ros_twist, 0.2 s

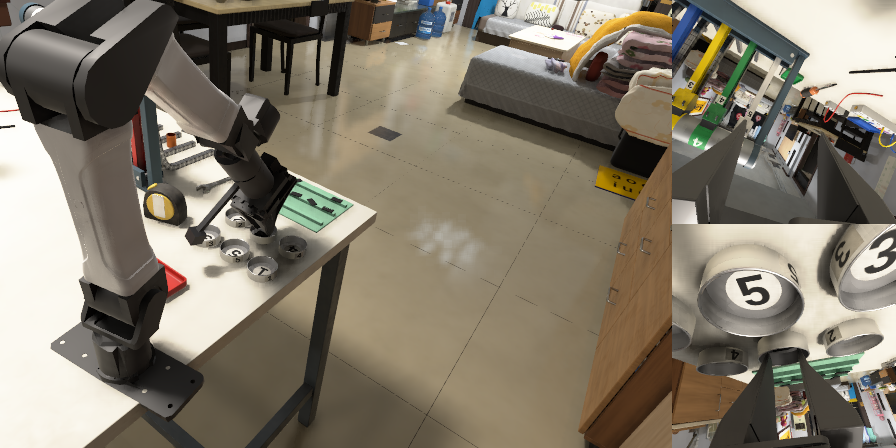R 386 -292 22, 58 -11 -81, 17 98 0, 27. L 258 305 176, 87 -11 -47, -2 96 -28, 75. Camera -192 -645 511, 77 29 -56, 43 -89 14

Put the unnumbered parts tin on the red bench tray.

right_twist: {linear: {x: -0.012, y: -0.001, z: 0.029}, angular: {x: 0.00, y: 0.05, z: 0.00}}
right_gripper: {position: 0.027}
left_twist: {linear: {x: 0.000, y: 0.000, z: 0.000}, angular: {x: 0.00, y: 0.00, z: 0.00}}
left_gripper: {position: 0.075}
